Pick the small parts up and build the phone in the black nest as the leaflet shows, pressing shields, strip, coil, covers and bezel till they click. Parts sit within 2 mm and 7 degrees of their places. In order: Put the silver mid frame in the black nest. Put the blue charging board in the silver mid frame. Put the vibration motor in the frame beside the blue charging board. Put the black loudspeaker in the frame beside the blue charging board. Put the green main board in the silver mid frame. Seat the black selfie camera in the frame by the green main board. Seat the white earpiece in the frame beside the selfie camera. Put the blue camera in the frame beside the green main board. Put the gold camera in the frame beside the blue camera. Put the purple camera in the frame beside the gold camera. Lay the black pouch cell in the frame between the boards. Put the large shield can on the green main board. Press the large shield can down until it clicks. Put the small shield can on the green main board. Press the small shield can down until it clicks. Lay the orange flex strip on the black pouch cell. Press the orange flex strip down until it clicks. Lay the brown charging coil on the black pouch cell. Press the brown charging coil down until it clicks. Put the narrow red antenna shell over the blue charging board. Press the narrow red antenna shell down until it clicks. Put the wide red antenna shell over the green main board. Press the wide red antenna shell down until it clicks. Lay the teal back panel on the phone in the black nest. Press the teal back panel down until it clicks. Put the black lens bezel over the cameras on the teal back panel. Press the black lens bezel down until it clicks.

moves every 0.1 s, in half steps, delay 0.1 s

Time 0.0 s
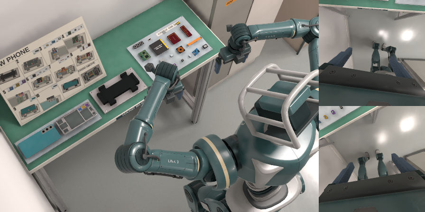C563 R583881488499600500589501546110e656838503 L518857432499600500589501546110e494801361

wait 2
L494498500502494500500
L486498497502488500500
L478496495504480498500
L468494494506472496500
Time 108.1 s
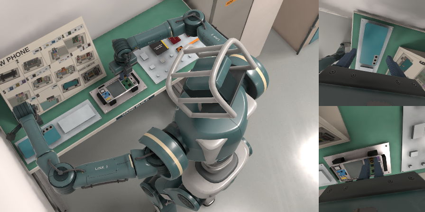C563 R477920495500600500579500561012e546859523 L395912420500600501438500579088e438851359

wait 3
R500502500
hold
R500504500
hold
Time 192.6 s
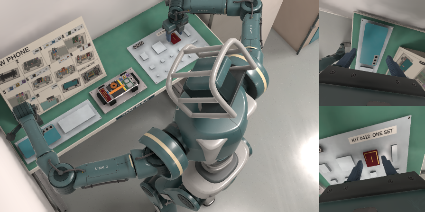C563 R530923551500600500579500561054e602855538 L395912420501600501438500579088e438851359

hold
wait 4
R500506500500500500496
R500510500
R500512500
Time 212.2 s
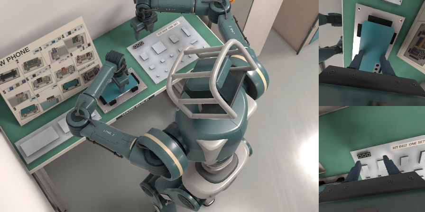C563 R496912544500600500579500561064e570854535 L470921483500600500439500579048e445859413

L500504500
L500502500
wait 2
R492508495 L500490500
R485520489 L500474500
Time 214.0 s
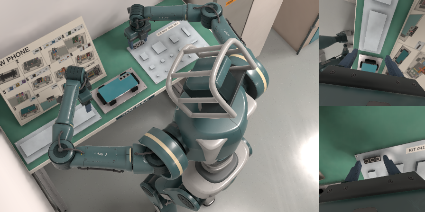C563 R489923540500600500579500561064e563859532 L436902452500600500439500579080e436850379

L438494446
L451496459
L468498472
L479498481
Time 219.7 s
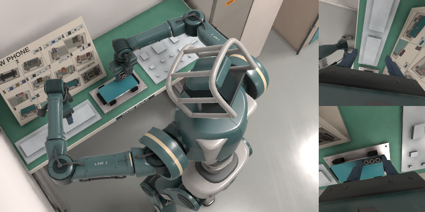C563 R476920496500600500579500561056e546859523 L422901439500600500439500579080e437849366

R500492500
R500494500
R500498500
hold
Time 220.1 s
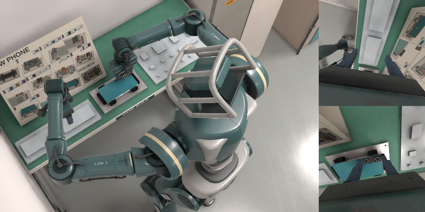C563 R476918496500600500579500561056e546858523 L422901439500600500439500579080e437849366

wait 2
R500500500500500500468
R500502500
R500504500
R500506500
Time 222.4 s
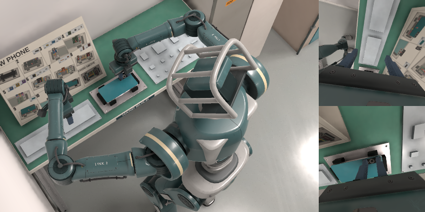C563 R476920496499600500579501561024e546859523 L422901439500600500439500579080e437849366

R502506500
R500504500
R500502500
hold
hold
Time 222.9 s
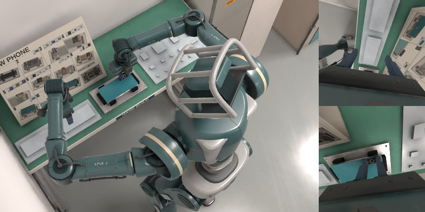C563 R476920496500600500579500561024e546859523 L422901439500600500439500579080e437849366

R500492500
R502476500500498500540
R504452500500500500540
R512434503500500500540
R536432508500500500540
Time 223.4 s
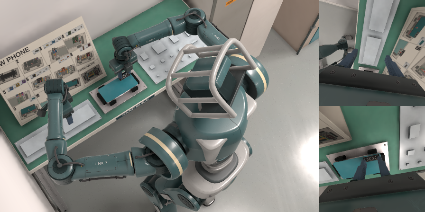C563 R477915496500600500579500561037e546856523 L422901439500600500439500579080e437849366

R561440514500500500533
R579452517
R585466516e572478537
R581474516498500498500e570482529
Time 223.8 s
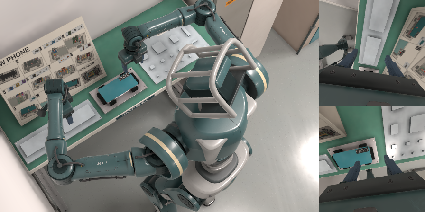C563 R489901498499600500579500562073e557850530 L422901439500600500439500579080e437849366

R567480513
R551486510
R538488509
R522494505
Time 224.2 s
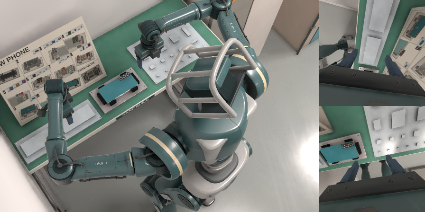C563 R504897501499600500579501562079e570847536 L422901439500600500439500579080e437849366

R508498501
hold
R500500500
hold
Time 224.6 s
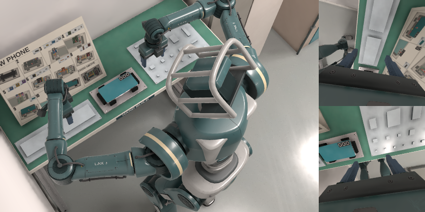C563 R507896501500600500579500562079e573847536 L422901439500600500439500579080e437849366

hold
hold
hold
hold
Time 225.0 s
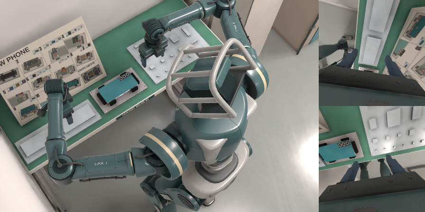C563 R507896502500600500579500562079e573847536 L422901439500600500439500579080e437849366

hold
hold
hold
hold
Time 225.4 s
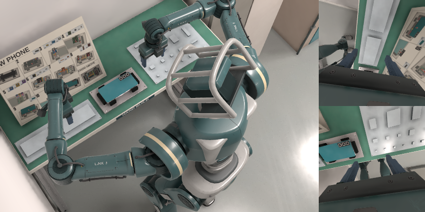C563 R507896502500600500579500562079e573847536 L422901439500600500439500579080e437849366

done
